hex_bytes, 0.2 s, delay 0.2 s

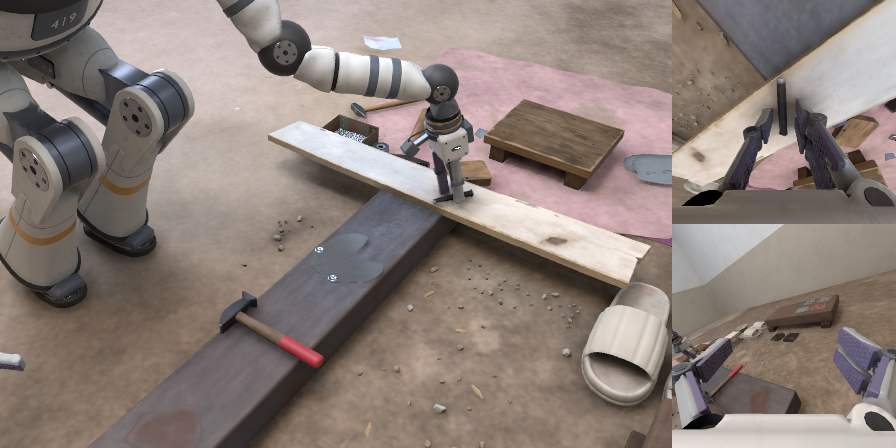R -335 613 446, 100 7 -5, -7 35 -93, 120. L 228 799 1124, 22 97 4, -30 3 95, 28. Camera 908, 0 62 79, 100 0 0

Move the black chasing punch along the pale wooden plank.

8008008008008008000007F47FE7D1800800800FF1
